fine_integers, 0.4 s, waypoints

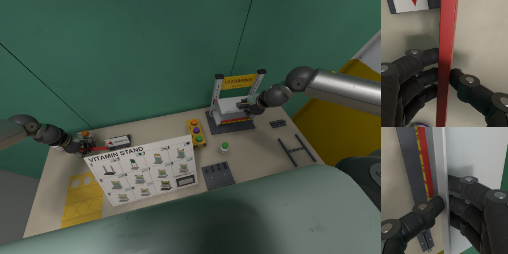R 509 -392 226, 47 -4 -88, 88 -6 47, 0, tips 0 -8 143, 23 7 146, 0 6 146, -23 6 146. L 546 435 87, 17 -5 -98, -97 18 -18, 5, tips 0 12 143, 23 -11 146, 0 -11 146, -23 -10 146. Base. Camera 124 -16 786, 52 -12 -84, -23 -97 0
50946,-39155,22606,20030,18733,4521,0,0,-822,14297,2303,672,14627,0,619,14600,-2303,582,14590,54635,43531,8722,-19325,23403,-2270,532,0,1205,14349,2303,-1148,14593,0,-1097,14614,-2303,-1042,14633,0,0,0

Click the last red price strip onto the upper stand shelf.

50826,-39155,22701,19999,18714,4556,0,0,1998,12583,2303,-1328,13527,0,-1681,13200,-2303,-1719,13190,54824,36601,11491,-13783,27692,-2711,0,0,-2124,12058,2303,785,13653,0,841,13676,-2303,990,13596,-3,-2,2
